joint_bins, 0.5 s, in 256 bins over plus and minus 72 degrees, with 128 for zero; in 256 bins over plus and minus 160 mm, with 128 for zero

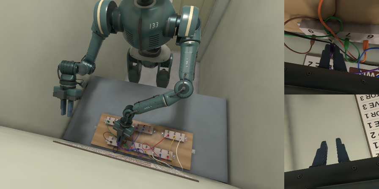R joints 37 23 -11 116 18 -93 19, 577 -254 324, 82 0 -57, 0 100 0, 22. L joints 69 8 -98 69 26 -48 74, 623 -36 74, 71 -20 -68, 27 96 0, 9. Torso joints 451. Base. Camera 672 170 906, -41 -16 -90, -24 97 -6

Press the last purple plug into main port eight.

128 128 128 128 128 128 128 50 127 125 128 123 128 129 127 0 128 128 128 128
